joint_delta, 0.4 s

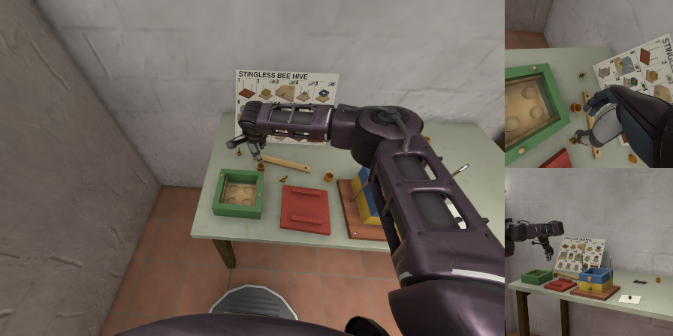R joints 87 11 -104 79 67 -71 49, 544 22 154, -20 -31 -93, 89 34 -30, 33, tips 13 16 104, 20 62 105, 5 62 105, -8 34 55, -18 33 50. Torso joints 752. Base. Camera 126 5 645, 60 5 -80, 8 -100 0

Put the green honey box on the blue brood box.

R475467534471478488676499t500500500i500500500m500500500r500500500l501500500
